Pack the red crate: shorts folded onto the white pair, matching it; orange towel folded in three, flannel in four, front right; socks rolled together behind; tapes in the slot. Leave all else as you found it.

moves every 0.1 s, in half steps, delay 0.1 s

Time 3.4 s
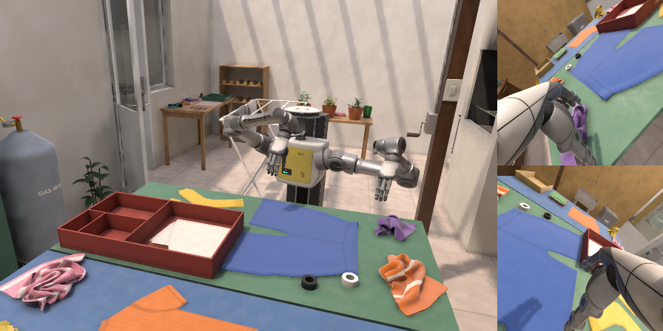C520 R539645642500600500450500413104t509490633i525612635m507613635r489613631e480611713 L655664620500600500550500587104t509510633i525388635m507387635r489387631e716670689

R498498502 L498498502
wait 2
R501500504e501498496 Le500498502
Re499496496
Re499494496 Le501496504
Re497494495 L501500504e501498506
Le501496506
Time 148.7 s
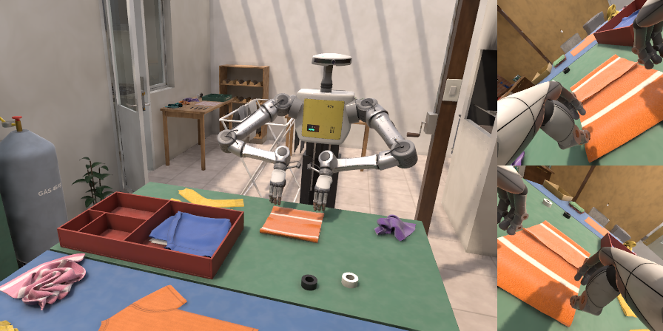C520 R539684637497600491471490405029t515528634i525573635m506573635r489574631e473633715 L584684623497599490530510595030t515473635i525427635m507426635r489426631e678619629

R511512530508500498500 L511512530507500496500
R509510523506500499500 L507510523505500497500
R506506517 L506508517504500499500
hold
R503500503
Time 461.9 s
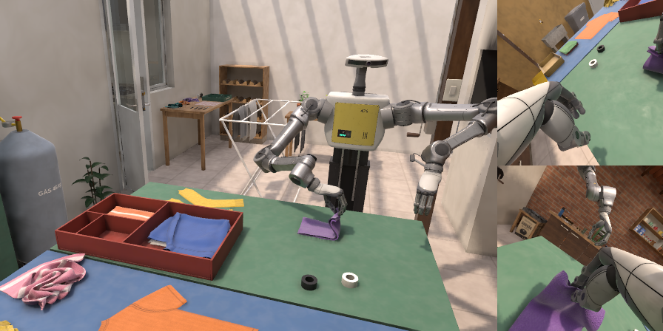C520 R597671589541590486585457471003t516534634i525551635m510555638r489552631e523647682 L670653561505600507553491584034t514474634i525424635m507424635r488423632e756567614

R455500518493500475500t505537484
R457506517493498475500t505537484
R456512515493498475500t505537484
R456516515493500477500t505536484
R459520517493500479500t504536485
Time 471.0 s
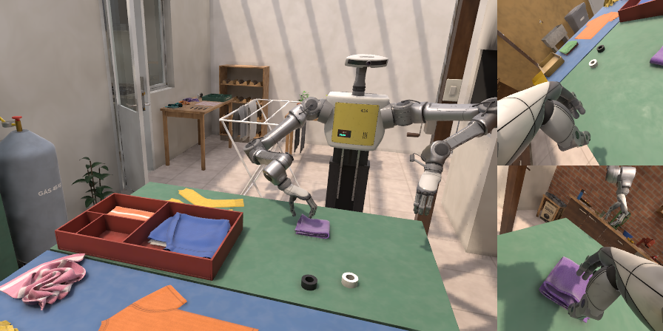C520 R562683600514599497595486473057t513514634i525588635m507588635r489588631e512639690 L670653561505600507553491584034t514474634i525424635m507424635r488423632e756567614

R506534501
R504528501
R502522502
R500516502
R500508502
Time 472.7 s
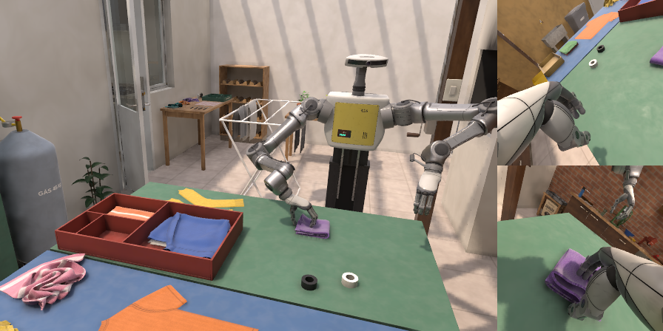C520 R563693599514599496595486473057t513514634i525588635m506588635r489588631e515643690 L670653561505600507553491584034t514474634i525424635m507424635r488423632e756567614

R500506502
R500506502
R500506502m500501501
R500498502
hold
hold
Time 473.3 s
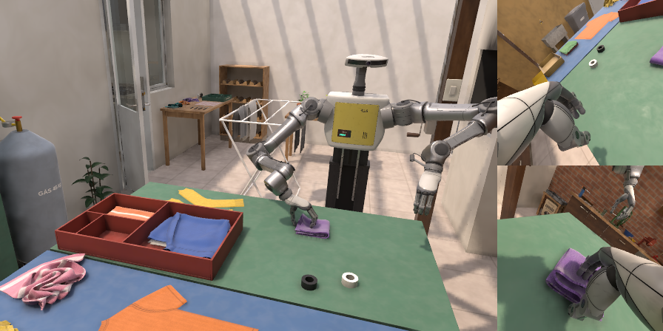C520 R564693599514599496595486474057t513514634i525588635m506587635r489588631e515643690 L670653561505600507553491584034t514474634i525424635m507424635r488423632e756567614

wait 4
R500502502i500500501
hold
hold
R500502502m500502500
hold
hold
Ri501501499
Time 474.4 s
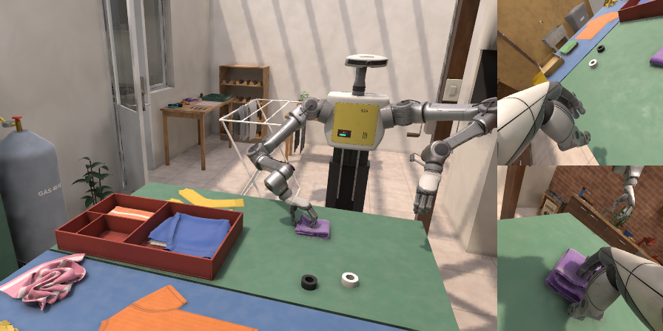C520 R564693599514599496595486473058t513514634i525588635m507588635r489588631e515643690 L670653561505600507553491584034t514474634i525424635m507424635r488423632e756567614

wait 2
Rt500501500i500499500m499500501r500499500
Rt501504499i500495500m500496500r500496500
Rt501505499m500495500r500495500
R498502502t501504500i500495500m500495500r500495500
Rt501504500i500495500m500495500r500495500
Rm500495500r500495500
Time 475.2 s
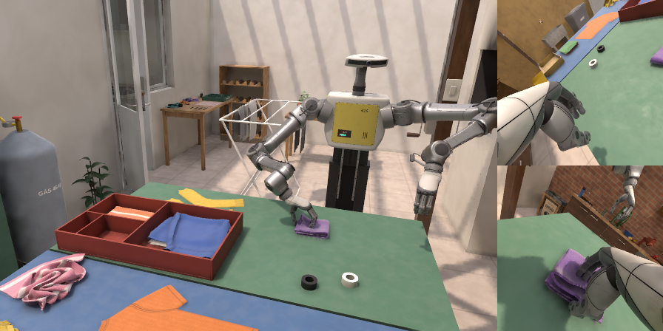C520 R564693599514599496595485474047t513519634i525583635m507583635r489583631e515643690 L670653561505600507553491584034t514474634i525424635m507424635r488423632e756567614

Rt501503500i500495500m500495500r500495500
Rt500503500i500495500m500495500r500495500
Rt500503500i500495500m500495500r500495500
Rt501503500i500495500m500495500r500495500
Rt501503500i500495500m500495500r500495500
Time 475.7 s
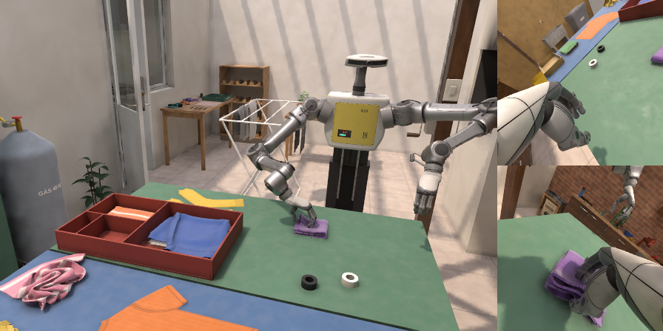C520 R564693599514599496595485474038t514523634i525578635m507577635r489575631e515643690 L670653561505600507553491584034t514474634i525424635m507424635r488423632e756567614

Rt501503500i500495500m500495500r500495500
Rt501504500i500494500m500495500r500495500
Ri500494500m500495500r500495500
Rt501504500i500494499m500495500r500495500
Rt501504500i500493499m500495500r500495500
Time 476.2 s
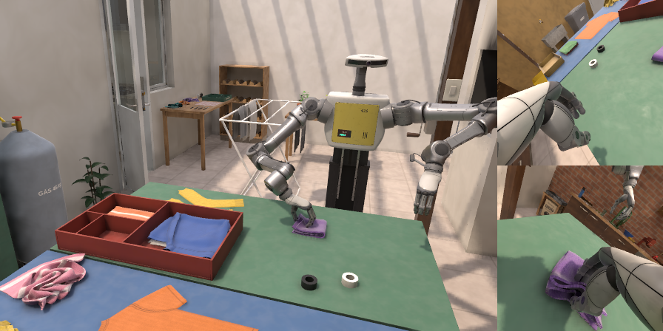C520 R564693599514599496595485474028t515527634i525572636m507572635r489568632e515643690 L670653561505600507553491584034t514474634i525424635m507424635r488423632e756567614

Rt501504500m499495500r500494500
R497502503t501504500i500495500m499495500r500494500
Rt501505500i500495500m500495500r500494500
Rt501505500i500495500m500495500r500494499
Rt501505500i500494500m500495500r500493499
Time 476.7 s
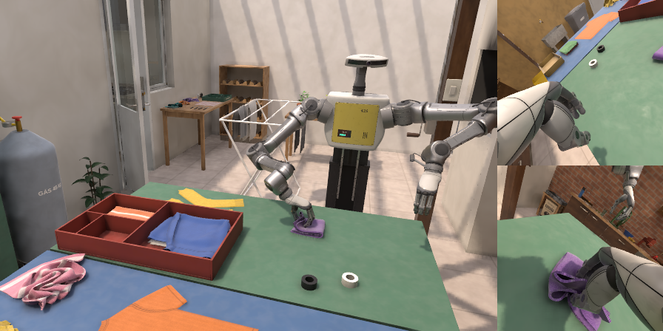C520 R564693599514599496595485474018t515532634i525566636m507565635r489560632e515643690 L670653561505600507553491584034t514474634i525424635m507424635r488423632e756567614

R499504504t501506500i499493500m500495500r500494499
Rt501506500i499492499m500494500r500495500
Rt501507500i500491499m500494500r500495500
R497504505t501507498i499494498m500497499r500499500
Rt503522493i498486495m499493496r500498499
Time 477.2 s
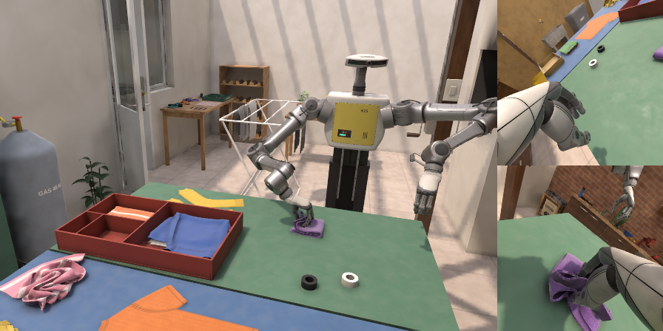C520 R564692599514599496595486474012t516533636i526560637m507562637r489554632e515643690 L670653561505600507553491584034t514474634i525424635m507424635r488423632e756567614

Rt504534487i496480492m499489495r500498499
R498504502t505538483i495477490m499487494
R498502502t505537483
Rt505537483
Rt505537484
Rt505537483
Rt505537483
Rt505537483m499488495
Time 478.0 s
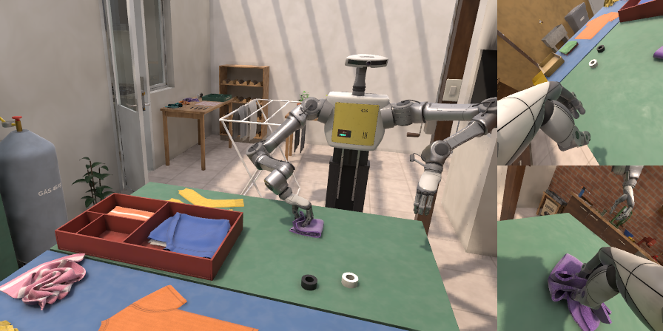C520 R564692599514599496595486474005t516537635i526557636m506559636r489553632e514643690 L670653561505600507553491584034t514474634i525424635m507424635r488423632e756567614

Rt505537483
Rt505537483
R498496502500500498500t505537483
R497494503499500496500t505537483
R495490503498500492500t505537483i494479490
R493480506497500486500t505537483
R491472506496500482500t505537483
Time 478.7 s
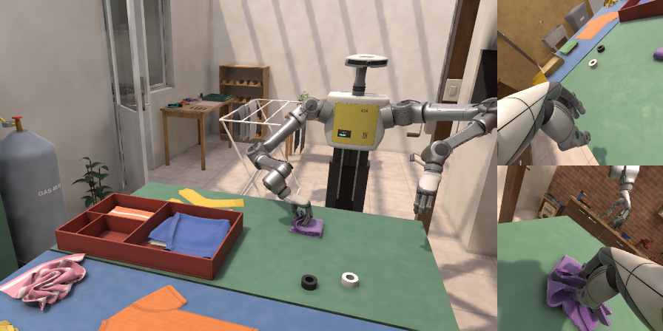C520 R563690599520598495594480474005t516538635i526557636m506559636r489553632e514643691 L670653561505600507553491584034t514474634i525424635m507424635r488423632e756567614

R491468504494500483500t505537483
R491472504494500483500t505537483
R493478504497500486500t505536483i494478490
R497486503498500492500t505536483
R498492502t505536484
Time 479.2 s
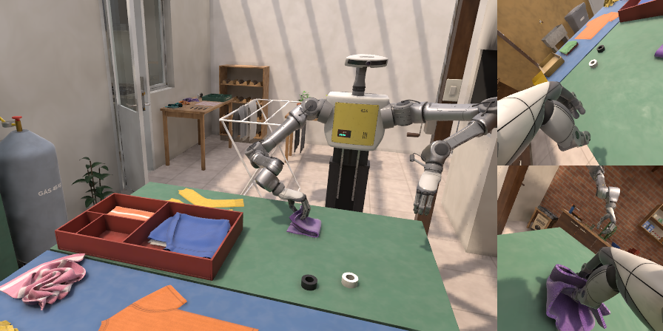C520 R561683600532594491591467475004t517538635i525558636m506560636r489553632e513643694 L670653561505600507553491584034t514474634i525424635m507424635r488423632e756567614

R500496502500500498500t505536484m500487494
R500498502t505536484i495477490
Rt505536483
Rt505537483i494476489
Rt505537483
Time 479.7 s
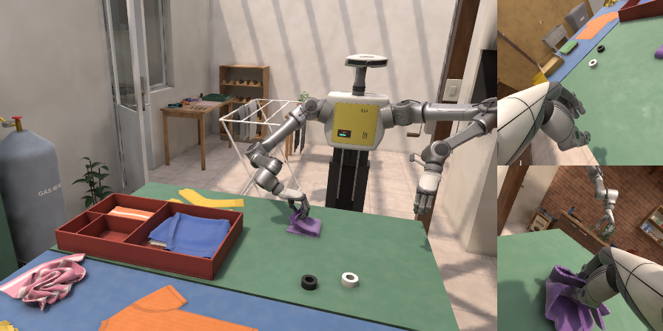C520 R561683600533594491591466475004t517539635i527557637m508560637r489553631e513643694 L670653561505600507553491584034t514474634i525424635m507424635r488423632e756567614

Rt505537483i493477490m498486493
Rt505537483
Rt505537483
Rt505538483
R498500502500498498500t505538483r500499500
R498502502499500494500t505539483
R498504502496500491500t505539482
